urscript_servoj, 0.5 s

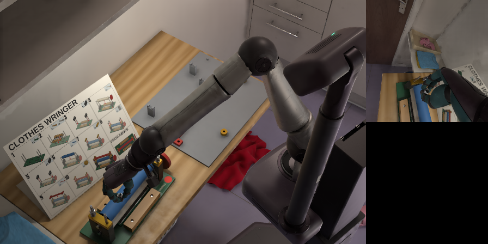R joints -36 31 32 100 -33 19 19, 311 491 216, -1 -1 -100, 39 92 -1, 6, tips 15 36 124, 24 56 125, 6 58 125, -10 43 56, -22 42 51. Torso joints 709. Base. Camera -411 837 1534, 49 -39 -78, -62 -78 0
servoj([-0.6199, 0.5337, 0.5512, 1.7435, -0.5699, 0.3305, 0.3335])
rq_move(239)
set_thumb([0.015, 0.036, 0.124])
set_index([0.024, 0.056, 0.125])
set_middle([0.006, 0.058, 0.125])
set_ring([-0.010, 0.043, 0.056])
set_little([-0.022, 0.042, 0.051])
set_torso([0.709])
set_base([0.000, 0.000, 0.0000])

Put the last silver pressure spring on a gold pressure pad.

servoj([-0.7242, 0.6591, 0.5329, 1.5438, -0.5914, 0.4131, 0.3258])
rq_move(255)
set_thumb([0.017, 0.055, 0.117])
set_index([0.022, 0.045, 0.121])
set_middle([0.006, 0.048, 0.121])
